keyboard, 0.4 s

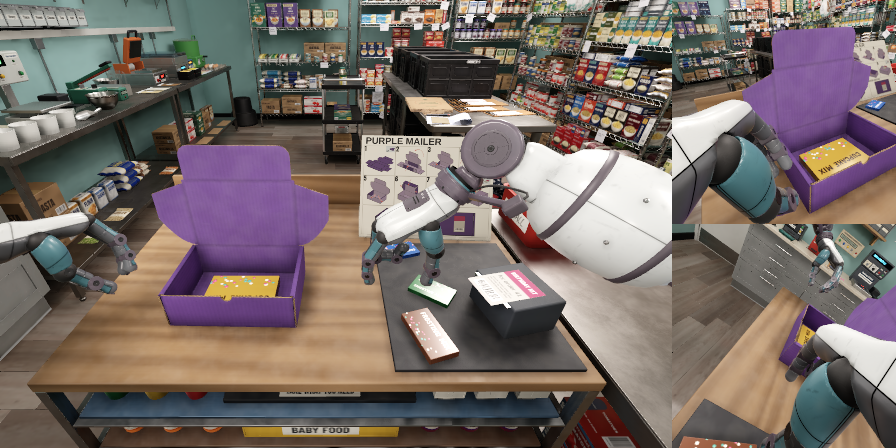R 108 380 446, -2 100 1, -100 -2 0, 53, tips 22 8 153, 21 107 154, 9 54 93. L -383 373 443, 52 85 5, -19 17 -97, 25, tips 21 -35 153, 29 -81 154, 6 -81 155. Base. Head 0 31. Camera 514, 0 52 85, 100 0 0

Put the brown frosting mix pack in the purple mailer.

R> d39 f10 s19 q13 l1
